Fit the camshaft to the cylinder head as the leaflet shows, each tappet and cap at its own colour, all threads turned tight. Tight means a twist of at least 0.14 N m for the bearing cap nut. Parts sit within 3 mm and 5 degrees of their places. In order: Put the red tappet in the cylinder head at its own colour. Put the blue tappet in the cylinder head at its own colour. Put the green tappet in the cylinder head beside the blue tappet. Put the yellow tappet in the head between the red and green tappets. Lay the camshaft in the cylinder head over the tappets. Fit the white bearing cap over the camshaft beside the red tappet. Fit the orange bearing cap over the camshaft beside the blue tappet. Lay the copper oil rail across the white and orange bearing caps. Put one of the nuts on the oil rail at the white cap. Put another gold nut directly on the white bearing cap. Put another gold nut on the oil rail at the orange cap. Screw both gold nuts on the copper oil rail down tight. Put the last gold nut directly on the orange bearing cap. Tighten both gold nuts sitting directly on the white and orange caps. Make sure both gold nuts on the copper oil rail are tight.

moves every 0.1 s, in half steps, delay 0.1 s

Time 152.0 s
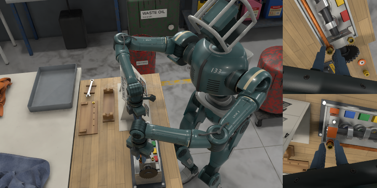C543 R484769487500600500556501417021e467698557 L491770430500600500589500454021e565720420

R500500500500446500500 L500500500500388497500
R500500500500484500500 L500502500499388499500
R500500500500530500500e501492501 L500500500499388499500e500514503
R500500500500568500500 L501500501501390499500
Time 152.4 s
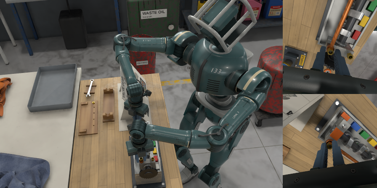C543 R484769486500600501582501443012e467698557 L491770430500600499590500543021e565722421

R500500500499594501500 L501500501501388499500
R500500500499606501500 L500500500500390497500
R500500500499612501500e503486497 L500500500500388497500
R500500500501612501500 L500500500500388497500
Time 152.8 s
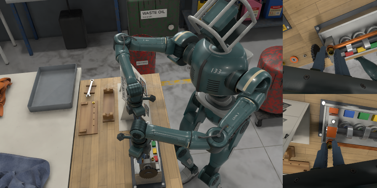C543 R484769486500600500525500403012e468697557 L491770430500600500529500596021e565724421

R500500500501612501500 L500500500500388497500
R500500500500612503500 L500502500500388497500
R500500500500614503500 L500500500499388499500e501516504
R500500500500612503500 L500500500499390499500
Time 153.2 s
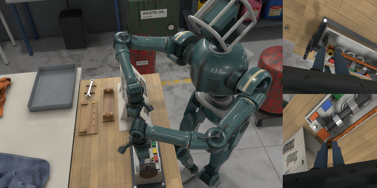C543 R484769486500600500454500411012e468696557 L491770430500600500458500591021e564725422

R500500500499612501500e504486496 L500502500501388499500
R500500500499614501500 L500500500501388499500
R500500500501614501500 L500500500500388497500
R500500500501612501500 L500500500500392497500
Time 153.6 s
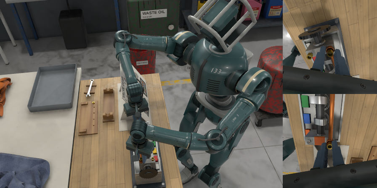C543 R484769486500600500403500475012e468693556 L491770430500600500405500530021e564729423

R500500500500612503500e504486496 L500502500500398497500
R500500500500612503500 L500500500500414497479
R500500500500612503500 L500500500499446499500
R500500500500612503500 L500500500500484500500
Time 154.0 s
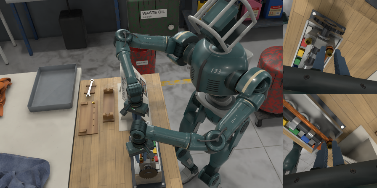C543 R484769486500600500416500554012e469691556 L490770430500600500409500458020e564730424

R500500500501612501500e506482494 L499500499501530501500
R500500500501612501500 L499500499501568501500
R499500501500614503500 L499500499500594503500
R499500501501614501500 L500500500500608503500
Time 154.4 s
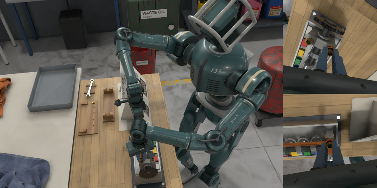C543 R484769486500600500483500599012e470688555 L491770430500600500404500473012e564730424

R499500501501612501500e507482493 L500500500500612503500
R499500501501612501500 L501500499500612503500
R499500501501602501500 L501500499500612503500
R499500501501586501500 L501500499500606503500
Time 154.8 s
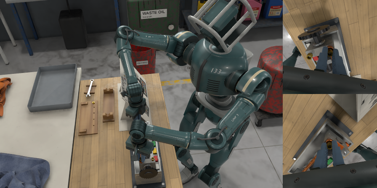C543 R484769486501600500569500572012e471685554 L490770430500600500420500560012e564726422

R499500501501552501500 L501500499500566503500
L501500499500524503500
hold
R499500501501500501500 L503500497500500500500
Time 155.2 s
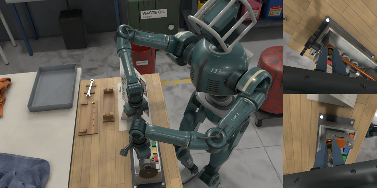C543 R484769486501600500588500547012e472684553 L490770430500600500450500586012e564726422

hold
hold
R499500501501496501510 L503500497500544500500
R499500501501490501509 L503500497500592503500
R500500500500462500500 L503500497500610503500e500498497
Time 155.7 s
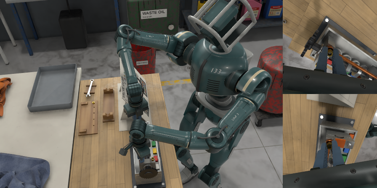C543 R484769486500600500588500547014e472684553 L490770430500600500462500592012e564725422

R501500499500430500500 L503500497500610503500
R501500501500406500500 L503498497500612503500
R501500501501394499500e496510501 L502498496500610503500
R501500499501390499500 L502498496499610501500
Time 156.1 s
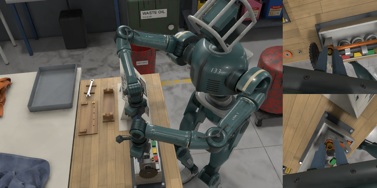C543 R484769487500600500550500587021e471686554 L490770431500600500551500586012e565723421

R500500497500388500500 L502498496500612503500
R500500500500390500500 L500498494500612503500
R500500500500390500500 L500498494499612501500
R501500499501388499500e497510503 L500498494498614504500
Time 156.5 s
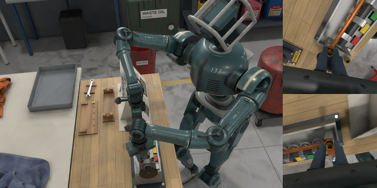C543 R484769487500600500480500598021e470689555 L491770431500600501595500530012e565722421

R500500497500388497500 L500498494498612504500
R499500499500388497500 L499498493498612504500
R500502500500388500500e497510503 L497498494498612504500
R500500500500388500500 L497498494498610504500
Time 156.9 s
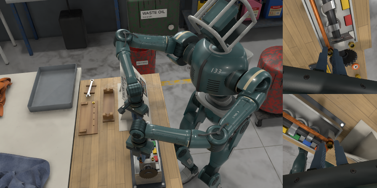C543 R484769487500600501414500551021e469692556 L491770431501600501586500449012e565721420

R501500499501386499500 L497498494498612504500
R499500499500390497500e497508503 L496498496500600506500
R499500499499390499500 L496498496500584506510
R500500500500390500500 L496498496498550504509
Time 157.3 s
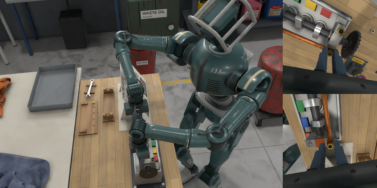C543 R484769486500600501404500471021e468694556 L491770430501600500523500403012e565719420

R500502500501388499500 L497498497500510503500
R500502500501386499500e499506501 L500500500500464500500
R500500500499388499500 L500500500501428499500
R501498499499388499500 L500500500501406499500
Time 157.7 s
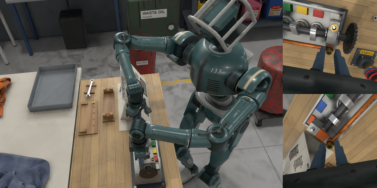C543 R484769486500600501457501410021e468696556 L491770430500600500513500401021e565719420

R500500500501390499500 L500500500501396499500
R500500500501390499500e499504501 L500502500500390497500
R500500500500392500500 L500502500500388497500e500512503
R500500500500398500500 L501500501501388499500
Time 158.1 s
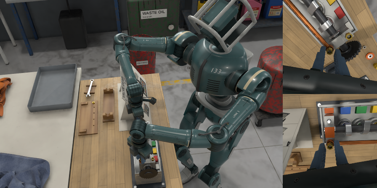C543 R484769486500600501537501407021e467698557 L491770430500600500577500436021e565720420

R500500500500414500479 L501500501501390499500
R500500500500448500500 L500498500500390497500
R500500500500484500500 L500500500500388497500
R500500500500530500500 L500500500500388497500
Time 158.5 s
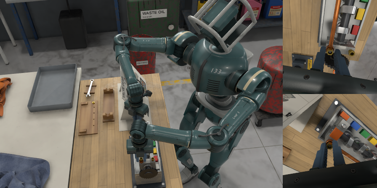C543 R484769486499600500583501445013e467699557 L491770430500600500599500514021e565721420

R500500500500568500500e501490499 L500502500500388497500
R500500500500594500500 L500500500499388499500e498514504
R500500500500606500500 L500500500499390499500
R500500500500612500500 L500500500501388499500
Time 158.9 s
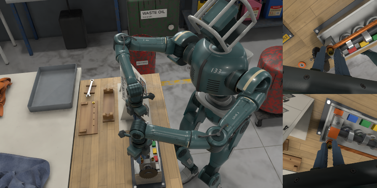C543 R484769486500600500554500416012e467697557 L491770430500600500557500582021e565723421

R500500500500612503500 L500500500501390499500
R500500500500612503500e503488497 L500500500500390497500
R500500500500610500500 L500500500500390497500
R500500500500612500500 L500500500500388497500
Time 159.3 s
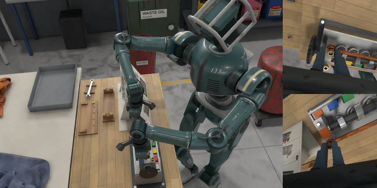C543 R484769486500600500464500407012e468696557 L490770430500600500468500595021e564726422

R500500500500612503500e503488497 L500502500500388497500
R500500500500614503500 L500502500500388497500
R500500500500612503500 L501500499499390499500e500516506
R500500500499612501500 L500500500499390499500
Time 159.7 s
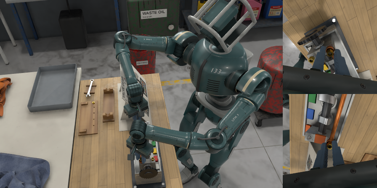C543 R484769486500600501406500465012e468694556 L491770430500600500408500540021e564728423

R500500500499612501500e504486496 L501500501500390497500
R500500500501612501500 L500500500501398499500
R500500500501612501500 L500500500501414499479
R500500500500612503500 L500502500500448497500
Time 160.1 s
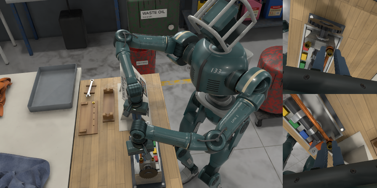C543 R484769486500600500411500546012e469691556 L491770430500600500407500464021e564731424

R501500501500612503500e504486496 L500500500500486500500
R501500501501612501500 L499500499499530501500
R501500501501610501500 L499500499499568501500
R500500500501612501500e506484494 L499500499500594503500
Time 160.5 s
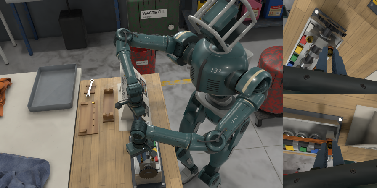C543 R484769486500600500464500593012e469690555 L491770430500600500409500459012e564731424

R500500500501614501500 L500500500500608503500
R500502500501612501500 L500500500500610503500
R499502501500610503500 L500500500500612503500
R499500501500602503500e507482493 L500500500500612503500
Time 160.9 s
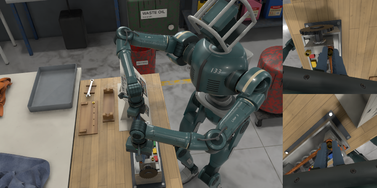C543 R484769486500600500554500584012e471686554 L490770430500600500409500542012e564727423

R499500501501586501500 L501498499500604503500
R499500501501550501500 L501498499500566503500
R499500501501518501500
hold
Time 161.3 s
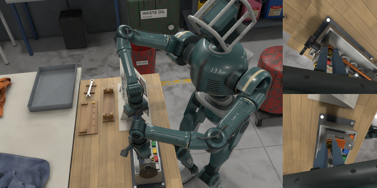C543 R484769486500600500588500548012e471684553 L490770430500600500448500586012e564726422

hold
R499500501501498501510
R499500501500490500509 L503498497500508500500
R500500500500460500500 L503498497500546500500
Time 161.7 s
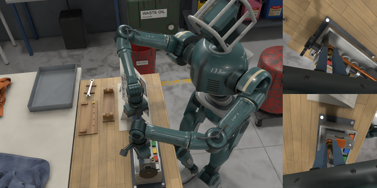C543 R484769486500600500588500548018e471684553 L490770430500600500451500587012e564726422

R503500500500430500500 L503498497500586503500
R503500500500406500500 L503498497500608503500
R501500499500396500500e497510500 L503498497500610503500
R500500500501390499500 L503498497500610503500
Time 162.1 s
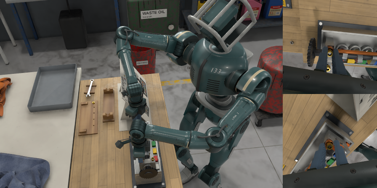C543 R484769487500600500549500587021e470686554 L490771430500600500513500599012e564724422

R500500500501390499500 L502498496500610503500
R500500500500390500500 L503498494500612503500
R501500499500388500500 L503498494499612501500
R501500499501388499500e497508503 L502498493499612501500
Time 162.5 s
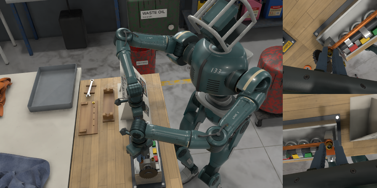C543 R484769487500600501469499595021e469689555 L490771431500600500582500557012e565722421

R500500497500388497500 L502498493499612501500
R500500500499390499500 L500498494498610504500
R500500500500388500500 L499498493498612504500
R499500499500388500500e499506501 L499498493498612504500
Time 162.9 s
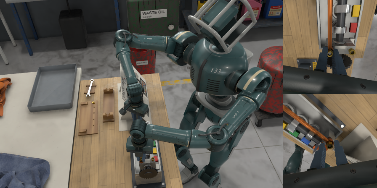C543 R484769487500600500405499532021e468693556 L491771431500600501595500468012e565720420

R500500497501388499500 L499498493498612504500
R500500500501390499500 L497498494498612504500
R500500500500388497500 L497498494498610504500
R499500499500388497500e497506506 L496498496498600504500
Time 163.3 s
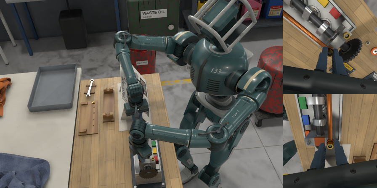C543 R484769487500600501412500452021e468695556 L491771430501600500541500409012e565719420

R499502499500388500500 L496498496500586506510
R501502499500390500500 L496498496501550504509
R500500500501388499500 L496498496500510503500
R500500500500386497500e498504504 L499498501500466500500
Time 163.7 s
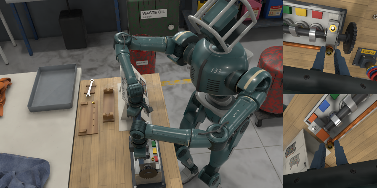C543 R484769486500600501477501403021e467697557 L491771430500600500503500400021e565718420

R500500500499390499500 L500498500500432500500
R500500500500390500500 L500500500500412500500e503514500
R500500500500390500500 L500502500500400497500
R500500500501398499500 L501502501500394497500
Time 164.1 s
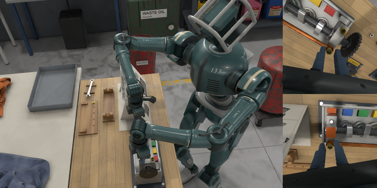C543 R484769486500600500556500417021e467698557 L491770430500600500560500420021e565720420

R500500500501416499479 L500500500500396497500
R500500500500448500500e502498496 L500500500501394499500
R500500500500484500500 L500500500501394499500
R500500500500530500500 L500500500500394497500
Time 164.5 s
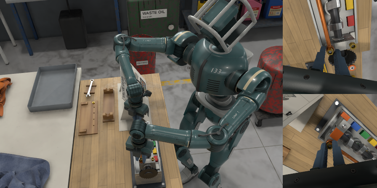C543 R484769486500600500584500446012e467699557 L490770430500600500597500476021e565721420

R500500500500568500500 L500500500500394497500
R500500500500594500500 L500502500499394499500
R500500500500608503500e501490499 L500502500500394500500
R500500500500612503500 L500500500501394499500
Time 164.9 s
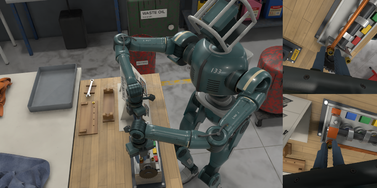C543 R484769486500600500544500410012e467698557 L490771430500600499585500553021e565722421

R500500500500610500500 L500500500501396499500
R500500500500612500500e501490499 L500500500500396497500e498514504
R500500500500612503500 L500500500500394497500
R500500500500614503500 L501500501500392497500
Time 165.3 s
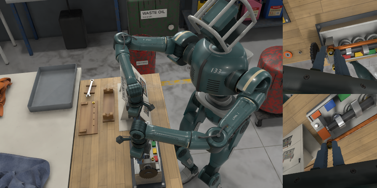C543 R484769486500600500464500407012e468696557 L490770430500600500524500597021e565724421

R500500500501614501500 L500500500500394497500
R500500500500612500500e503488497 L500500500500394497500
R500500500500610503500 L501500499499396499500
R500500500500610503500 L501500499499406499500
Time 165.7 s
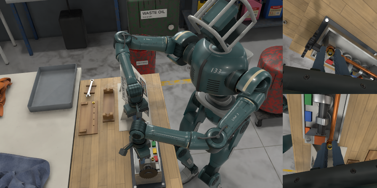C543 R484769486500600500407500464012e468695556 L490770430500600500447500585021e564726422

R500500500499614501500 L500500500501418499479
R500500500499614501500e504486499 L500500500500450500500
R500500500500614503500 L500500500500484500500
R500500500501612501500 L501500499500528500500
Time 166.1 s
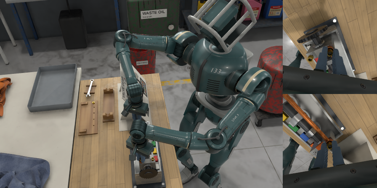C543 R484769486500600500416500555012e469692556 L490770430500600500414500551012e564727422

R500500500501612501500 L501500499500566500500
R500500500500612503500e504484496 L501500499499590501500
R499500501500612503500 L501500499500602503500
R499500501501614501500 L501500499500608503500
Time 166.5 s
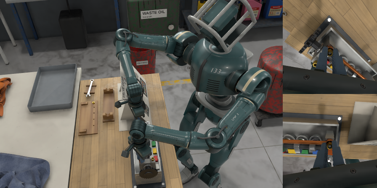C543 R484769486500600500483500599012e469689555 L490770430500600500457500590012e564725422

R499500501501614501500e506484494 L503500497500610503500
R499500501501614501500 L503500497500610503500
R499500501501610501500 L503500497500606503500
R499500501501600501500 L502500496500608503500
